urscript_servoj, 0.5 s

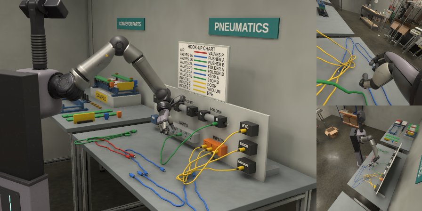R joints 146 31 -44 99 128 55 -6, 232 -580 1008, 2 -46 -89, -100 -4 0, 16, tips 14 19 91, 14 60 91, 5 36 63, -8 34 56. Torso joints 825. Base. Camera -1099 -1292 1488, 84 49 -23, 51 -86 1
servoj([2.5473, 0.5344, -0.7597, 1.7346, 2.2277, 0.9571, -0.0983])
rq_move(204)
set_thumb([0.014, 0.019, 0.091])
set_index([0.014, 0.060, 0.091])
set_middle([0.005, 0.036, 0.063])
set_ring([-0.008, 0.034, 0.056])
set_torso([0.825])
set_base([0.000, 0.000, 0.0000])

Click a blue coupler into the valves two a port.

servoj([2.3199, 0.6732, -0.6044, 1.5549, 2.4431, 1.1331, 0.1541])
set_base([0.000, 0.000, 0.0005])
